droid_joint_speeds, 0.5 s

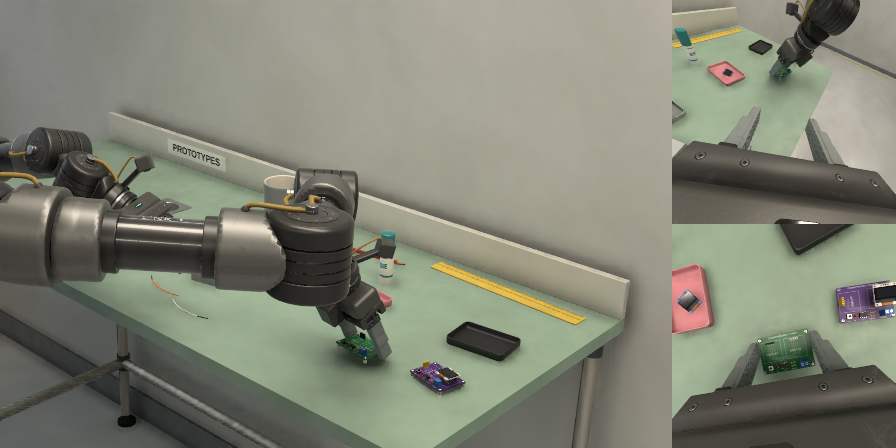R joints 85 58 -90 98 -69 -24 -40, 601 -440 29, 44 -10 -89, -23 -97 0, 69. L joints 68 9 -74 107 -41 -30 -94, 489 -178 130, 28 -84 -46, -95 -32 0, 64. Torso joints 637. Camera -545 -1227 763, 75 55 -37, 61 -80 3

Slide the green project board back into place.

[-0.04, 0.00, -0.01, -0.02, 0.05, -0.02, -0.02, 0.24, 0.00, 0.00, 0.00, 0.00, 0.00, 0.00, 0.00, 0.42, 0.000]
